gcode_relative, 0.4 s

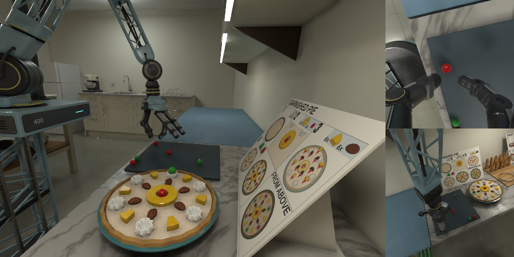R 514 160 72, 3 -2 -100, 94 -35 4, 28, tips 0 -27 176, 30 124 157, 0 25 178, -30 125 157. Camera 714 -603 305, -4 97 -25, 100 5 3

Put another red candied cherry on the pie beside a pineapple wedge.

G91 G1 X-2.4 Y6.6 Z-5.4 A0.0 B0.0 C0.0 S28.3
